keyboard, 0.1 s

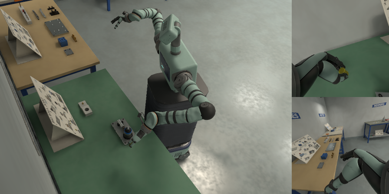R -157 1087 1696, -72 62 -32, -31 13 94, 81, tips 13 -10 103, 18 89 104, 3 90 105. L 12 1281 800, -38 92 5, 44 14 89, 12, tips 13 -27 104, 20 -51 105, 4 -52 105. Base. Camera 2235, 6 74 67, 100 -8 0

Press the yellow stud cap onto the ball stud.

L> a3 r6 w22 i1 e4 l1 x12
